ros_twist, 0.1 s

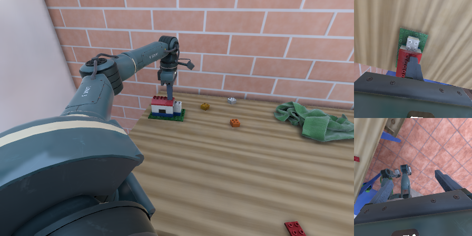R 330 -301 277, 0 0 -100, 0 -100 0, 110. L 451 629 99, 0 0 -100, -70 -71 0, 0. Base. Head 54 34. Camera 81 71 446, 49 67 -57, 81 -59 0

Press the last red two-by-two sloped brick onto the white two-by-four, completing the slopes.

right_twist: {linear: {x: 0.000, y: 0.000, z: 0.000}, angular: {x: 0.00, y: 0.00, z: 0.00}}
right_gripper: {position: 0.110}
left_twist: {linear: {x: 0.000, y: 0.000, z: 0.000}, angular: {x: 0.00, y: 0.00, z: 0.00}}
left_gripper: {position: 0.000}
cmd_vel: {linear: {x: 0.000, y: 0.000}, angular: {z: 0.00}}
head: {pan: 0.00, tilt: 0.00}
